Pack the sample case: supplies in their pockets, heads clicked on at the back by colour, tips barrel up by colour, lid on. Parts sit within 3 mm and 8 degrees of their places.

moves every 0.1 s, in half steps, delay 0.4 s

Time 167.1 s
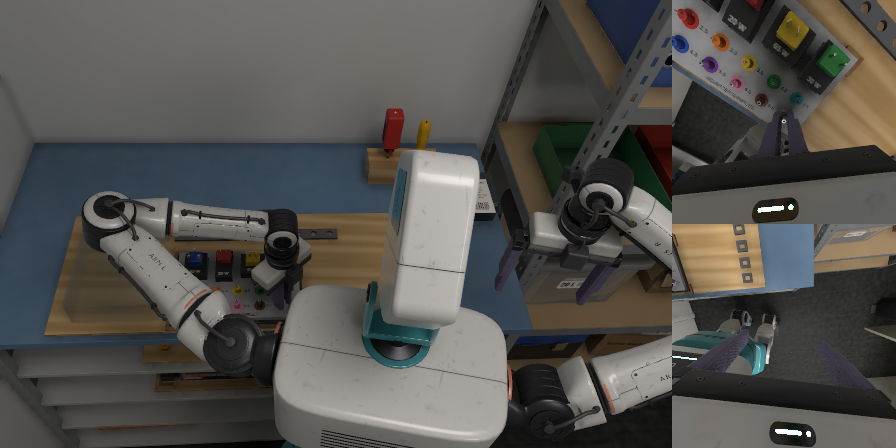C551 R606705385500600500599500484128e665669350 L494781419500600500565500576012e422697406

hold
L500502500500500500510
hold
hold
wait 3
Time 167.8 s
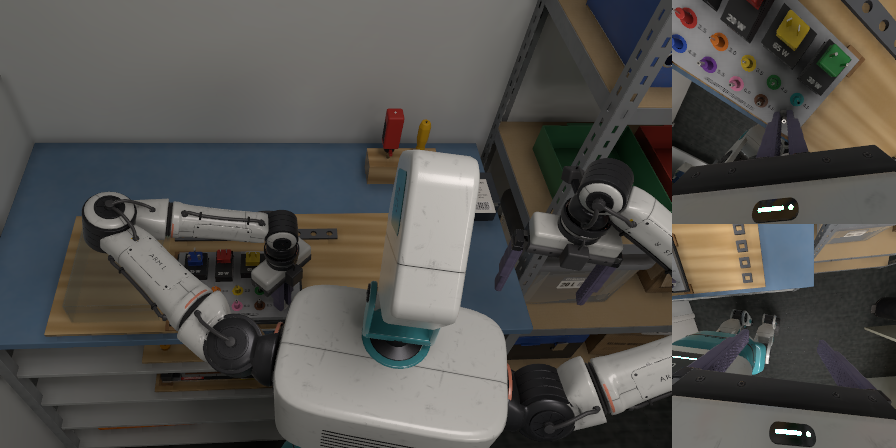C551 R606705385500600500599500484128e665669350 L494781419500600500565500576012e421698406

L500496500
L500476500
L497456500
L481452504e484482474
L464458509500500500525
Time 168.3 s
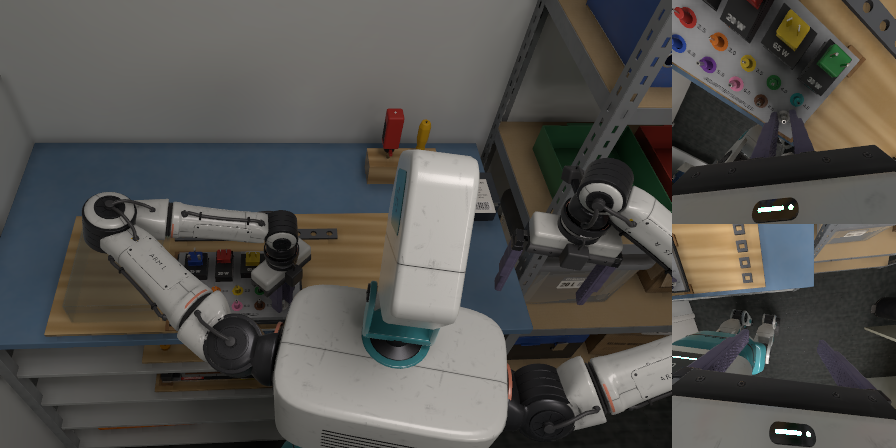C551 R606705385500600500599500484128e665669350 L494782419500600500565500576022e422698406

L436466516
L410474524
L399482526
L396486526
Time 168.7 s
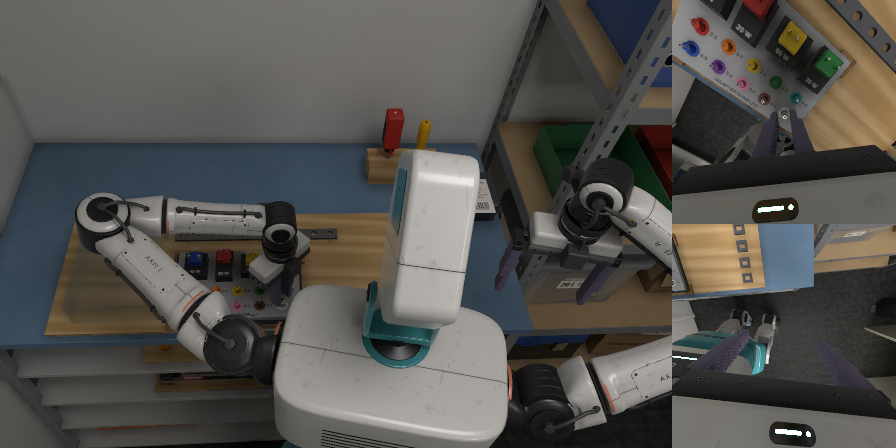C551 R607705385500600500599500484128e665669350 L492774420500600500565500576022e419695403

L394486528
L393488529
L393490529
L394492528
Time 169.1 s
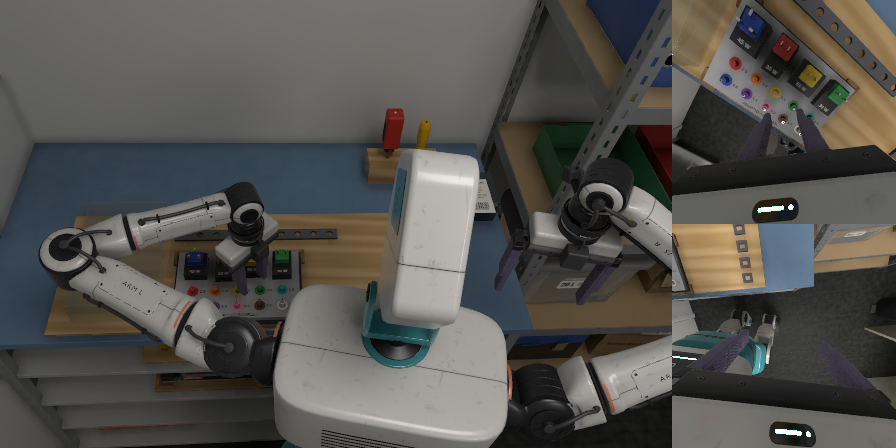C551 R606705385500600500599500484128e665669350 L472767425501600500565499576047e407705382

L394492528
L394492528
L393494529e500510489
L393494529e501506499
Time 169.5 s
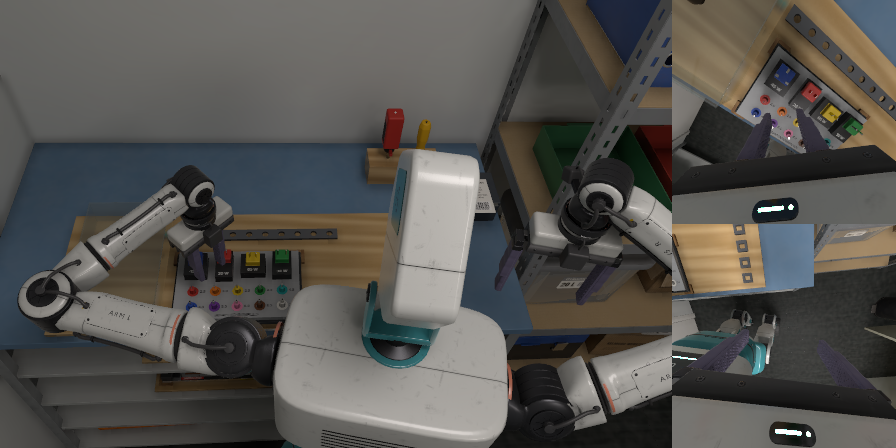C551 R606705385500600500599500484128e665669350 L448765431501600500565499576047e404711370

L394494530e501500504
L397496528e502494511
L413496524
L431496520
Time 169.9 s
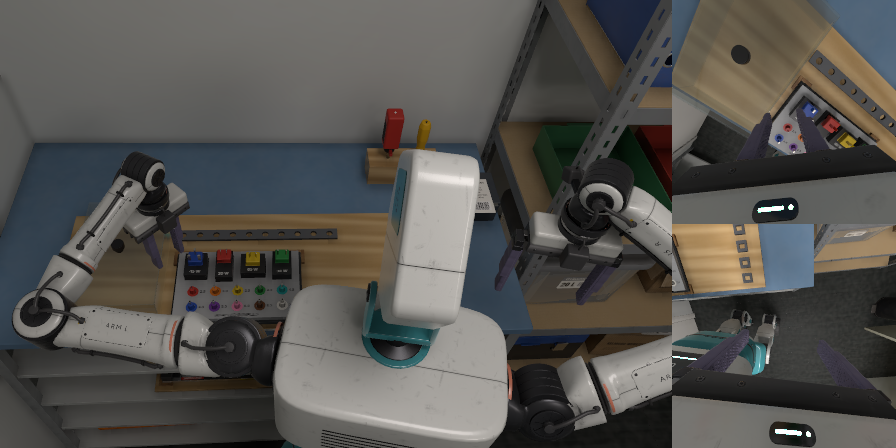C551 R606705385500600500599500484128e665670350 L428763436502600500565499576047e403713367

L457498513
L480500508
L493502504
hold
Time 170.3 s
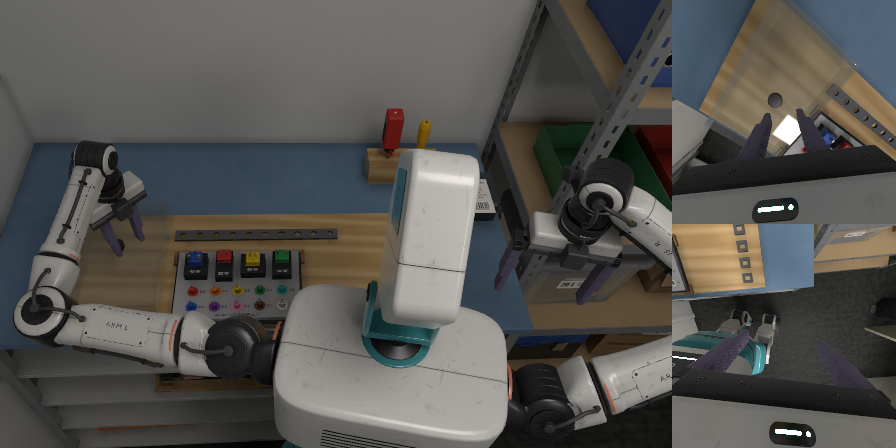C551 R606705385500600500599500484128e665669350 L405762442502600500565499576047e404712369

hold
hold
L501512501
L500522503
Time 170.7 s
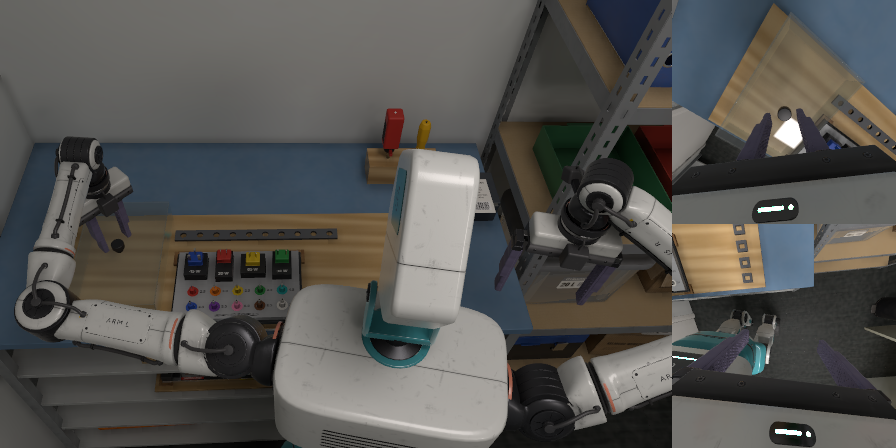C551 R606705385500600500599500484128e665669350 L401762443501600500565499576047e404711370

L500528503500498500500
L500528500
L500520500
L500512500
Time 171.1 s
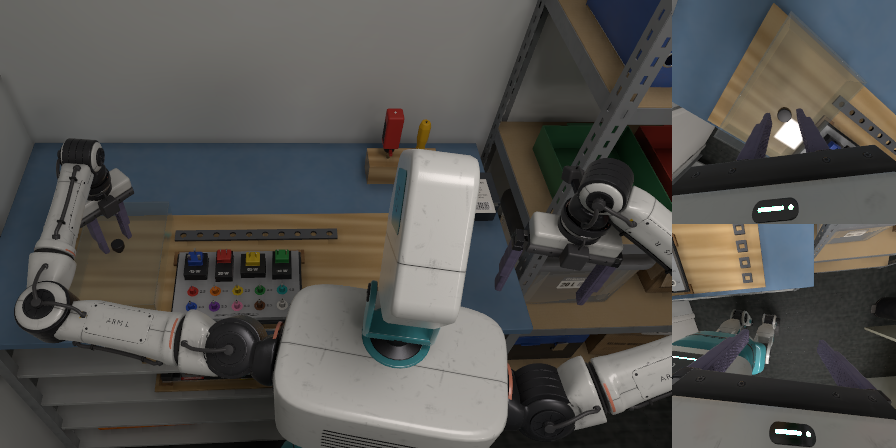C551 R607705385500600500599500484128e665669350 L401764443500600500565500576047e404712370

hold
hold
L500500500500500500460
L500500500500500500460
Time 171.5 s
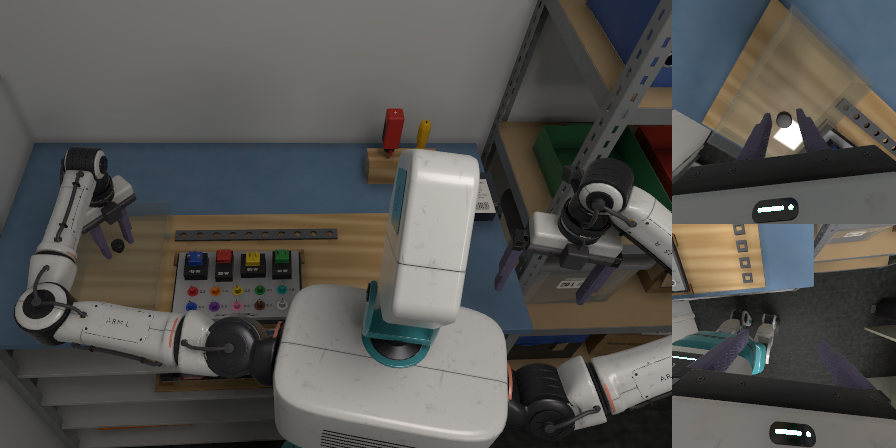C551 R606705385500600500599500484128e665669350 L401769443500600500564500577047e404712369

L500500500500500500460
hold
L500500500500500500473
hold
hold
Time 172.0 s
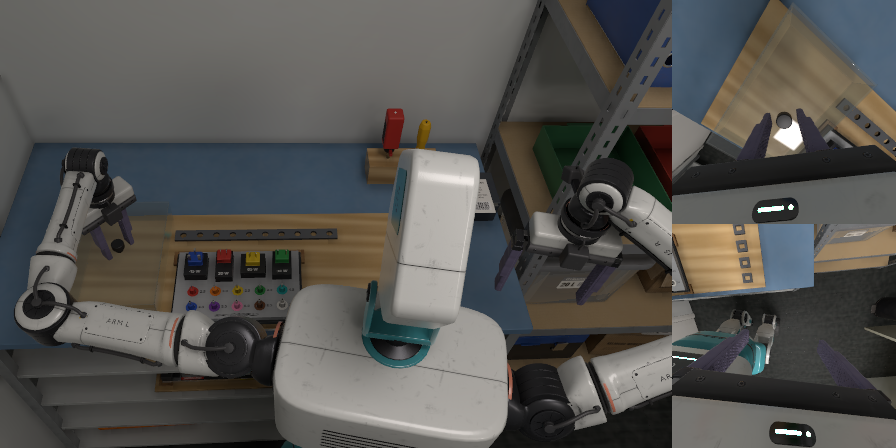C551 R606705385500600500599500484128e665669350 L401769443500600500564500577038e404712369

hold
L500476500
L504452499500498500500
L520434498501488501500
L536428494500478500500
L546428493500470500500
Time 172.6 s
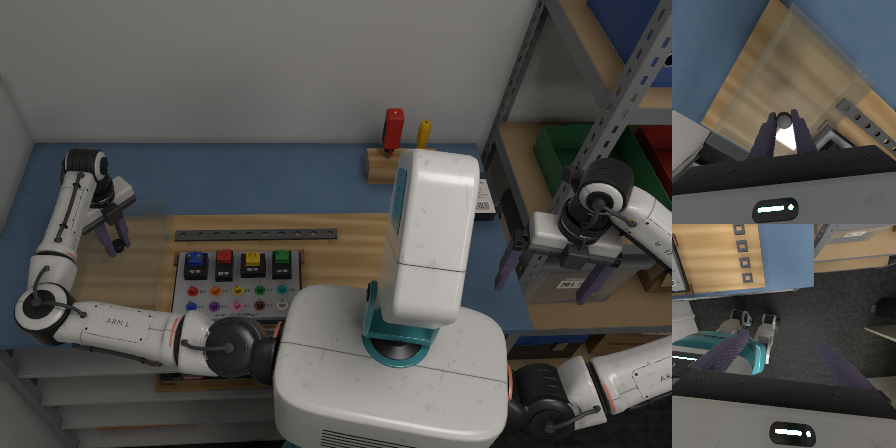C551 R606705385500600500599500484128e665669350 L400768443500600500564500577027e404712369

L553436492500466500500
L557452491500464500500
L557466491499464499500
L557478491499464499500
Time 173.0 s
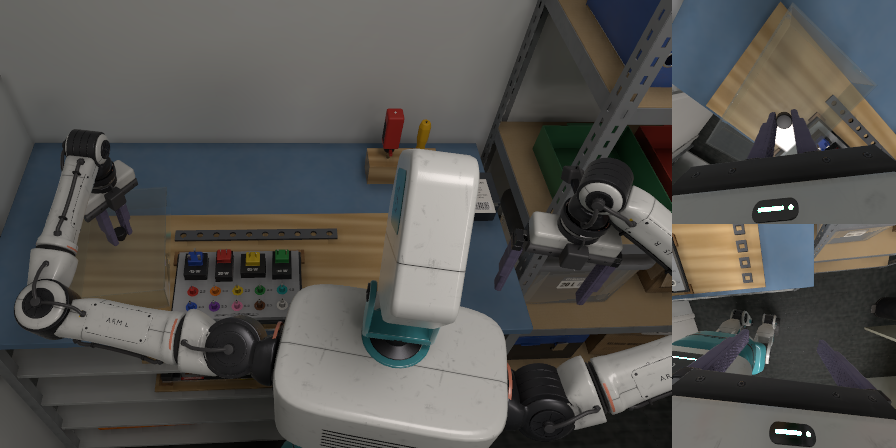C551 R606705385500600500599500484128e665669350 L407753442500600500551500586027e404710371

L557488491500464500500
L556494489500464500500
L557496491500464497500
L557498491500464497500
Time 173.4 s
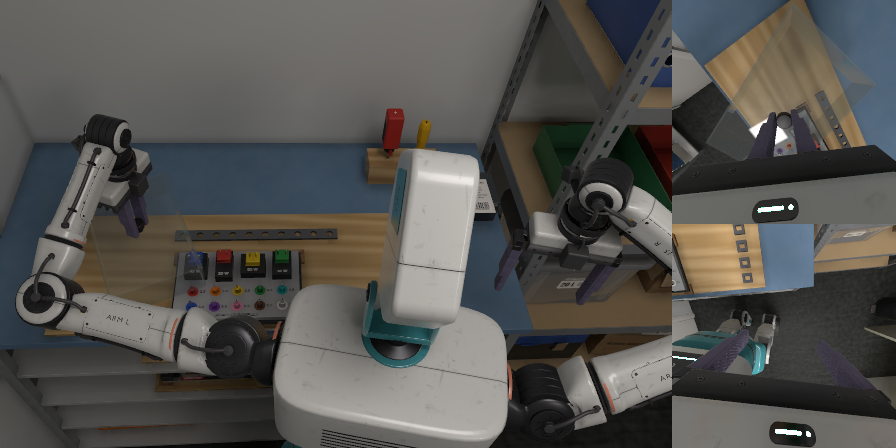C551 R606705385500600500599500484128e665669350 L418746440500600500528500596027e404708373

L556500489500464500500
L556502489500464500500
L557502491499464499500
L557502491500464497500
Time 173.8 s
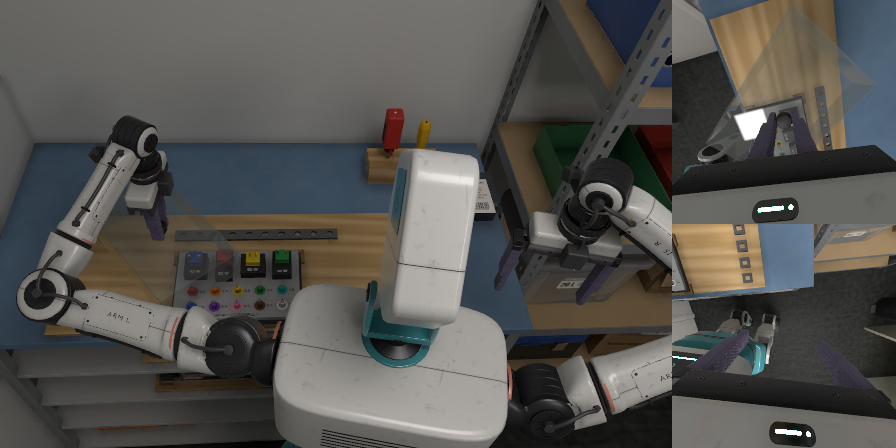C551 R606705385500600500599500484128e665669350 L432745438500600500496500600027e405707375

L554502491501464499500
L556502489500464500500
L557502491499464499500e509478519
L557504491499464499500
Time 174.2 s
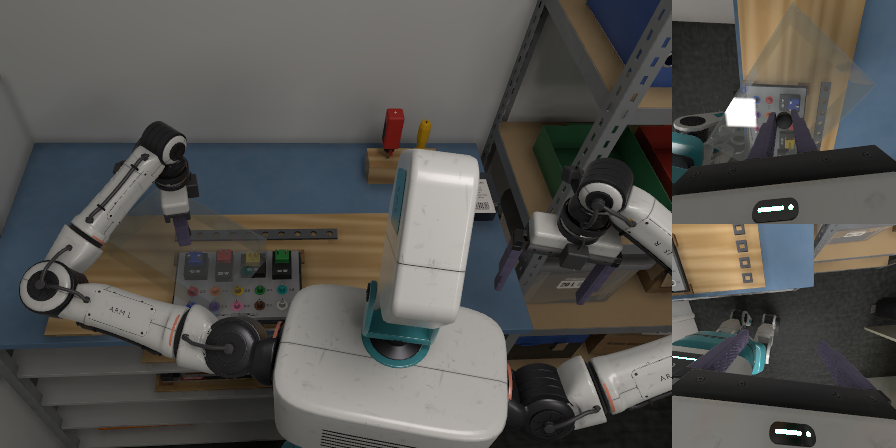C551 R606705385500600500599500484128e665669350 L444746436500600500467499594027e405705378

L554502491500464500500
L551504490500466500500
L544502492500470497500
L533502494500480497500
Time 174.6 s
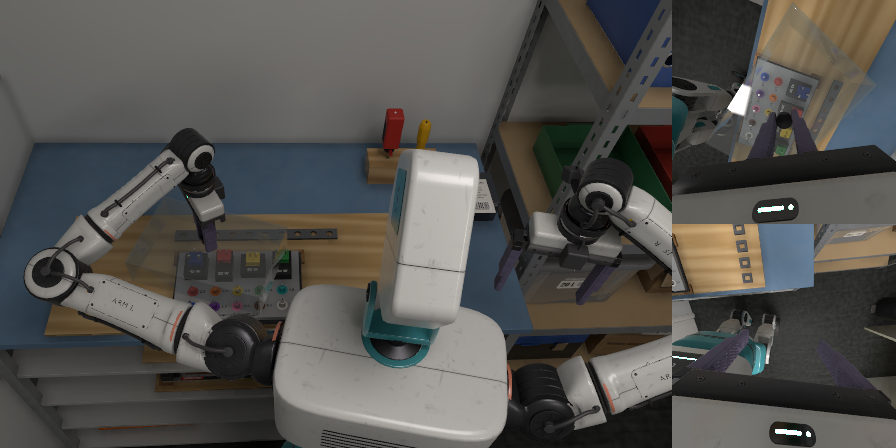C551 R606705385500600500599500484128e665669350 L455747434500600500444500583027e407703381

L519502496500488500500
hold
L500500500
hold
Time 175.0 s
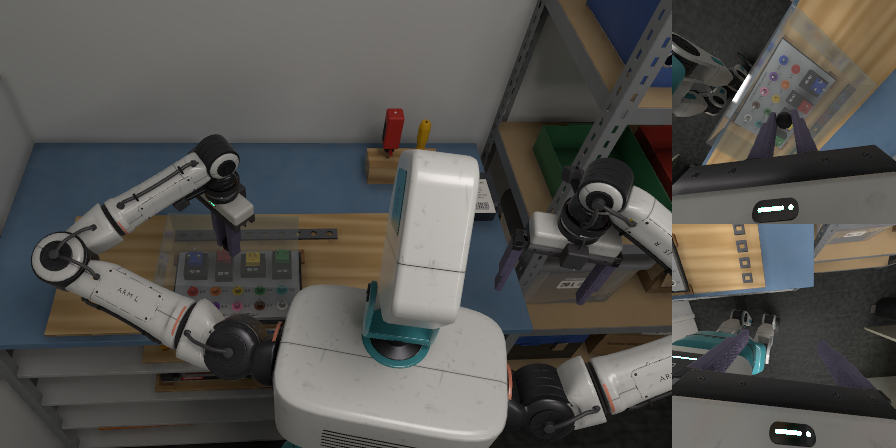C551 R606705385500600500599500484128e665669350 L466748432500600500426500567027e409699386

L500498500
hold
hold
L500510500
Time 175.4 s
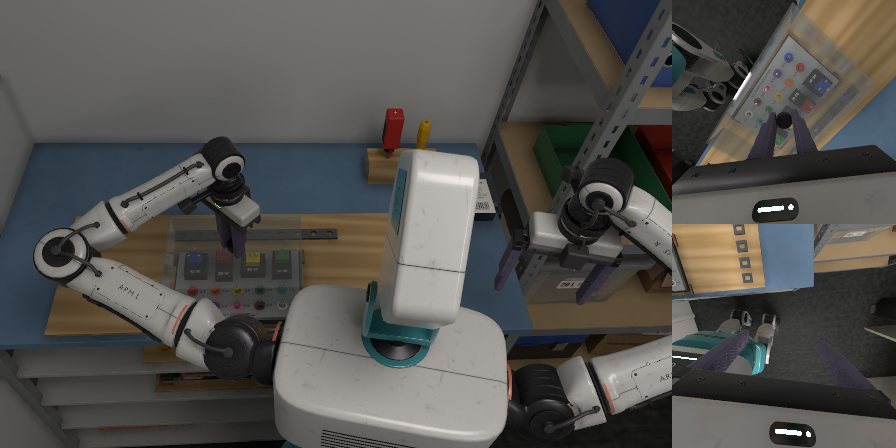C551 R606705385500600500599500484128e665669350 L467749432500600500423500564027e410698387

L500524500
L500538500
L500546500
L501546499
L500536500
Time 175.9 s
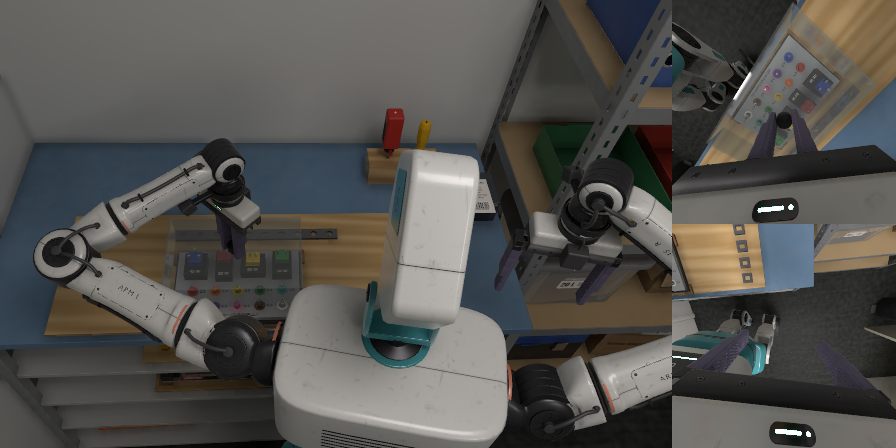C551 R606705385500600500599500484128e665669350 L467751432499600500423500564027e410698387

L500524500
L500516500
L500514500
L501514499
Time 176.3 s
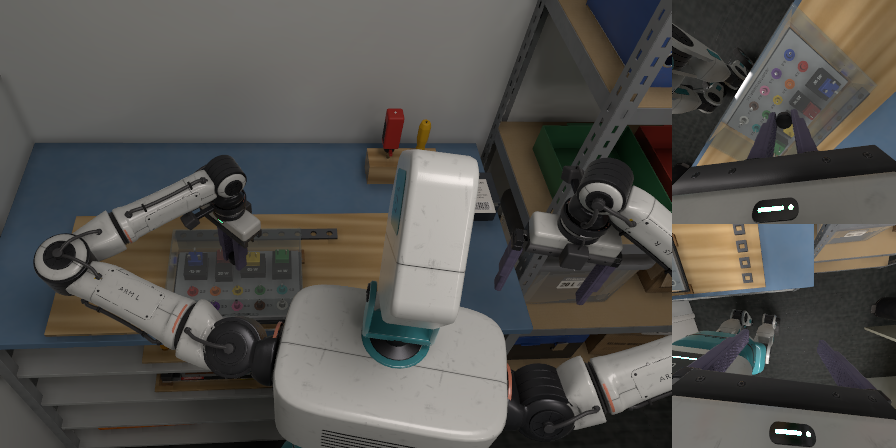C551 R606705385500600500599500484128e665669350 L467761432500600500423500564027e409701386

L501512499
L500508500
hold
hold
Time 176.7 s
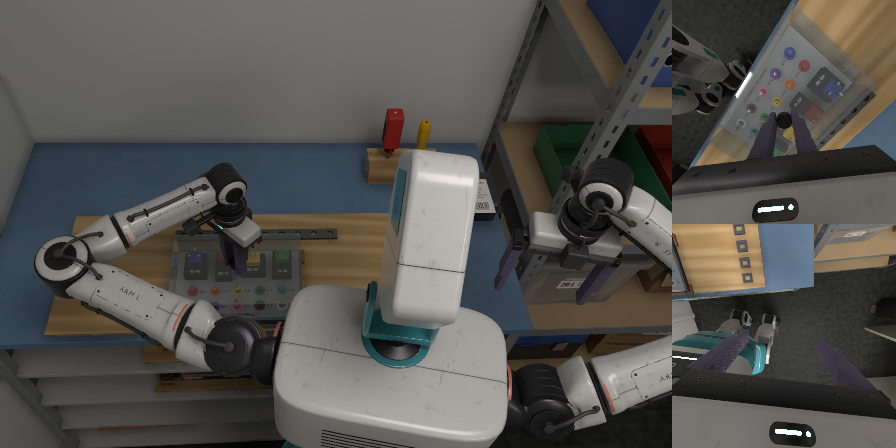C551 R606705385500600500599500484128e665669350 L467766432500600500423500564027e409703386

L499510499500500500519
hold
hold
hold
L501506499
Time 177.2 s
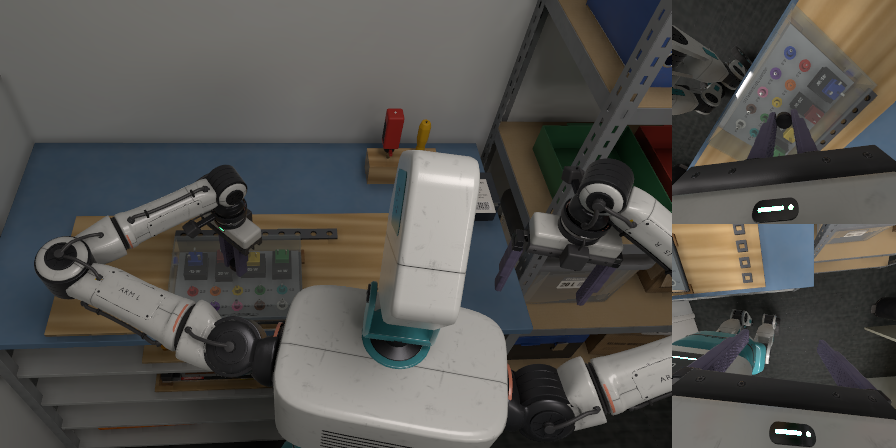C551 R607705385500600500599500484128e665669350 L468766432500600500423500564027e408703386

hold
L501502499500500500509
L501484499
L502462496500500500540
L505442487500500500540
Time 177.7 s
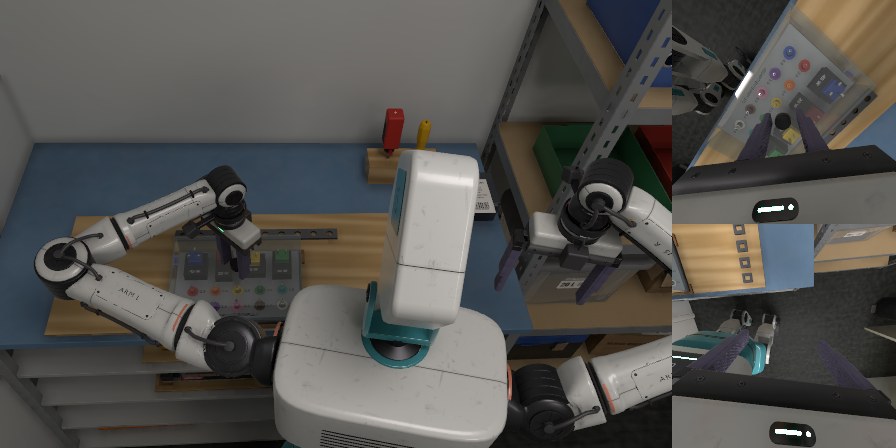C551 R606705385500600500599500484128e665669350 L467767432500600500423500564046e408703386

L509432475500500500540e502476496
L517436457500500500533e500480494
L522444441e500486494
L524460431
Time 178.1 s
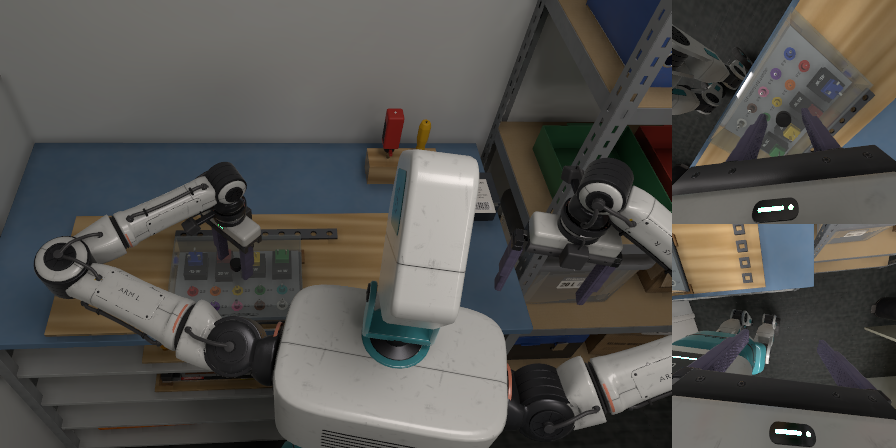C551 R606705385500600500599500484128e665669350 L468763432500600500424500564076e408703386

L522472433
L519484447
L514492465
L508498482
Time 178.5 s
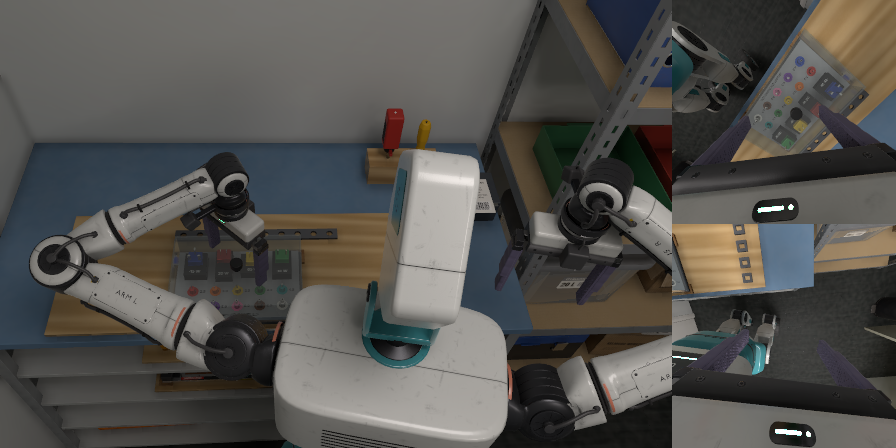C551 R606705385500600500599500484128e665669350 L471749423500600501423499564128e408699384

hold
hold
hold
hold
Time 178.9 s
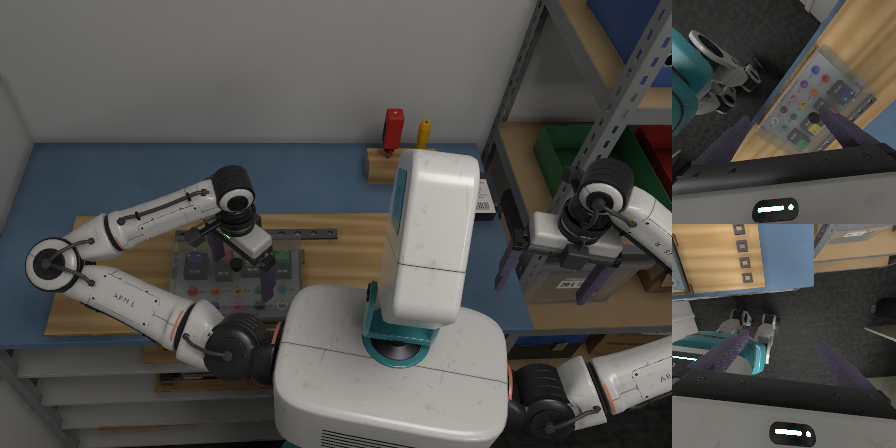C551 R606705385500600500599500484128e665669350 L475745411500600501423499564128e408698383

hold
hold
hold
hold
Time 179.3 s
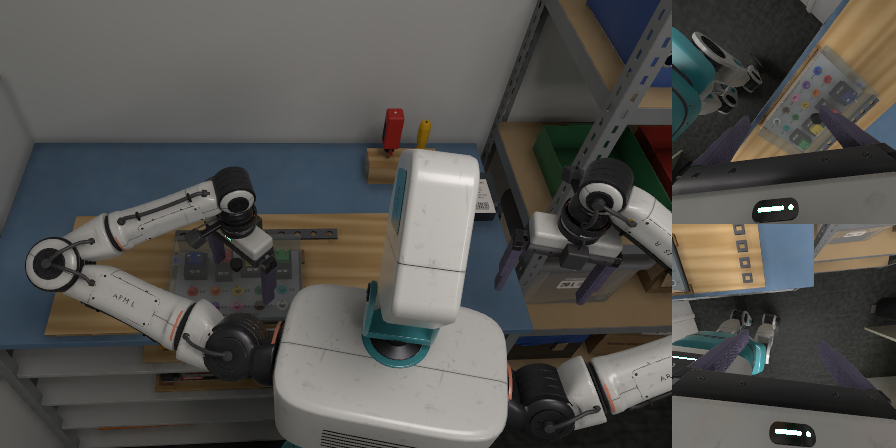C551 R606705385500600500599500484128e665669350 L475745410500600501423500564128e408697383

hold
hold
hold
hold
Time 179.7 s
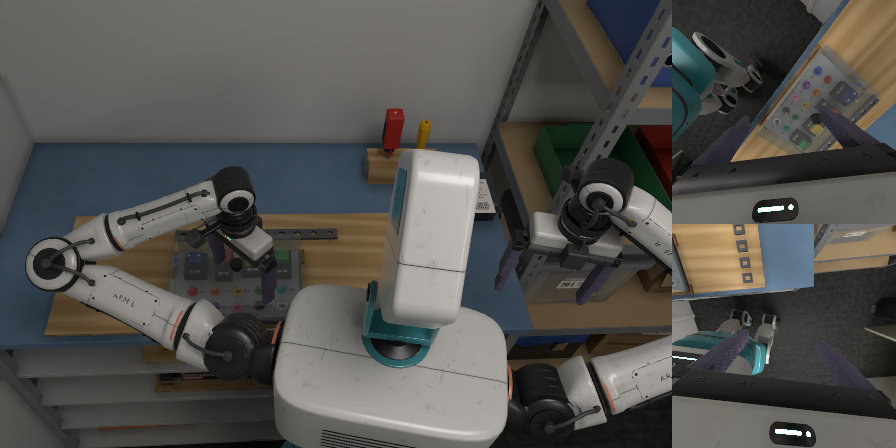C551 R606705385500600500599500484128e665669350 L475745410500600500423500564128e408697383

hold
hold
hold
hold
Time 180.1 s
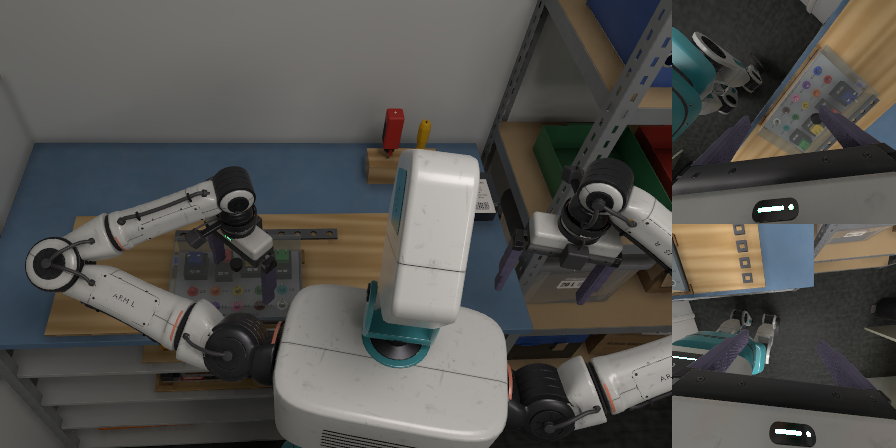C551 R606705385500600500599500484128e665669350 L475745410500600500423500564128e408697383

done
